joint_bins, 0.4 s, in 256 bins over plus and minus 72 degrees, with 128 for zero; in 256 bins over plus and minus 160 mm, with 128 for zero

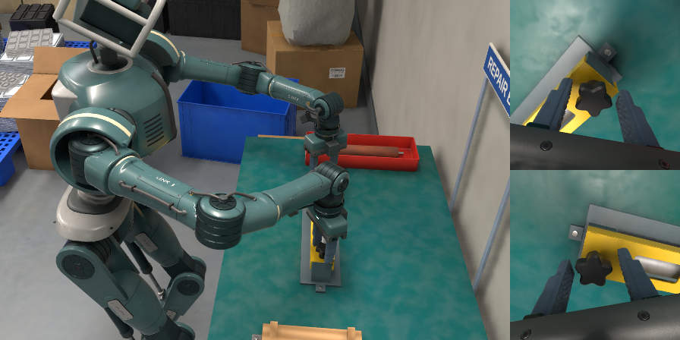R joints 85 31 -96 79 -93 82 -157, 534 -161 904, -1 -1 -100, -45 89 0, 51. L joints 67 28 -66 79 -113 97 165, 538 159 904, 0 0 -100, 87 50 0, 50. Torso joints 409. Base. Camera 450 -1125 1827, -7 81 -59, 100 8 0

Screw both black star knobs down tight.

128 128 128 128 128 128 127 21 128 128 128 128 128 128 129 24 128 128 128 128
